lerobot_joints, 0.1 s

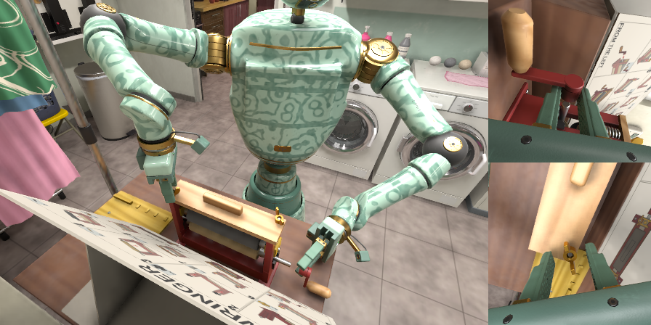R joints 129 45 -128 100 136 -87 147, 490 -268 206, -1 0 -100, 97 23 -1, 41. L joints 68 35 -105 93 -55 -43 58, 572 42 78, 76 -64 -5, 5 -2 100, 22. Torso joints 337. Base. Camera 868 -64 619, -77 -8 -64, -11 99 1
{"right_j1.pos": 128.9, "right_j2.pos": 44.9, "right_j3.pos": -127.8, "right_j4.pos": 100.2, "right_j5.pos": 136.1, "right_j6.pos": -87.5, "right_j7.pos": 146.8, "right_grip.pos": 37, "left_j1.pos": 67.7, "left_j2.pos": 34.8, "left_j3.pos": -104.6, "left_j4.pos": 92.6, "left_j5.pos": -55.3, "left_j6.pos": -42.7, "left_j7.pos": 57.7, "left_grip.pos": 20, "t1.pos": 337.5, "forward.pos": 0.0, "left.pos": 0.0, "turn_left.pos": 0.0}

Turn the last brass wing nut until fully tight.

{"right_j1.pos": 129.6, "right_j2.pos": 44.8, "right_j3.pos": -127.7, "right_j4.pos": 100.0, "right_j5.pos": 137.1, "right_j6.pos": -88.3, "right_j7.pos": 146.9, "right_grip.pos": 37, "left_j1.pos": 67.7, "left_j2.pos": 34.8, "left_j3.pos": -104.6, "left_j4.pos": 92.7, "left_j5.pos": -55.3, "left_j6.pos": -42.8, "left_j7.pos": 57.6, "left_grip.pos": 0, "t1.pos": 337.6, "forward.pos": 0.0, "left.pos": -0.1, "turn_left.pos": 0.0}
